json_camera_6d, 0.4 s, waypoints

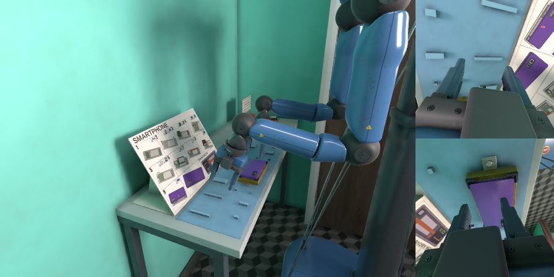R 208 68 1056, -16 97 17, 89 21 -40, 52. L 51 147 825, -27 85 46, -86 -43 29, 65. Base. Camera 1309, -5 -93 -36
{"right": {"position": [0.208, 0.068, 1.056], "rotation": [0.429, -0.084, 0.899, 0.889, 0.212, -0.405], "gripper": 0.052}, "left": {"position": [0.051, 0.147, 0.825], "rotation": [-0.440, 0.319, -0.839, -0.857, -0.428, 0.287], "gripper": 0.065}, "base": [0.000, 0.000, 0.000]}

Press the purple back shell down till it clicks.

{"right": {"position": [0.235, 0.019, 1.148], "rotation": [0.431, -0.239, 0.870, 0.872, 0.358, -0.334], "gripper": 0.060}, "left": {"position": [0.051, 0.147, 0.825], "rotation": [-0.440, 0.319, -0.839, -0.857, -0.427, 0.288], "gripper": 0.065}, "base": [0.000, 0.000, 0.000]}
